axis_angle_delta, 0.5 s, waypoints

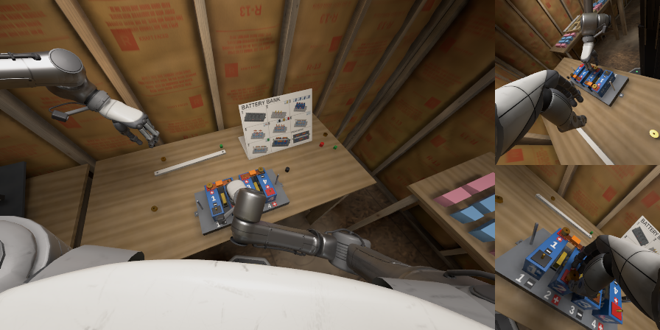R 380 84 133, 0 0 -100, 88 48 0, 24, tips 15 29 133, 26 72 135, 6 67 134, -11 46 60. L 484 402 333, 0 -1 -100, -3 100 -1, 28, tips 15 -29 134, 26 -73 136, 7 -72 135, -11 -43 71. Base. Head 5 55. Camera 126 10 761, 57 5 -82, 9 -100 0

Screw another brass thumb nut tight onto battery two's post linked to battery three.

right position: 0.0 0.0 0.7; rotation: 0.00 0.00 1.00 54.0; gripper: 2.7; thumb: 0.0 0.0 0.1; index: 0.0 0.1 0.0; middle: 0.0 0.5 0.1; ring: 0.0 -0.2 0.8
left position: 0.0 0.0 0.0; thumb: 0.0 0.0 0.0; index: 0.0 0.0 0.0; middle: 0.0 -0.1 0.0; ring: 0.0 0.0 0.0
base: 0.0 0.0 0.0
head: 0.1 0.0
